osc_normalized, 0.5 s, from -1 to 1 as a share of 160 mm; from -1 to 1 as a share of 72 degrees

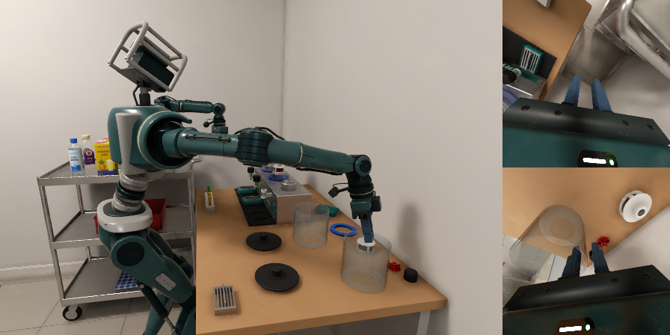R 493 -631 107, 13 -22 -97, 86 51 0, 22. L 458 314 212, -1 0 -100, 1 100 0, 22. Base. Camera -182 -1109 504, 49 83 -25, 86 -51 0

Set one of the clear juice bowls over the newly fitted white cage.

[0.002, 0.000, -0.018, 0.000, 0.000, -0.007, 1.00, 0.000, 0.000, 0.000, 0.000, 0.000, 0.000, 0.60, 0.000, 0.000, 0.000]
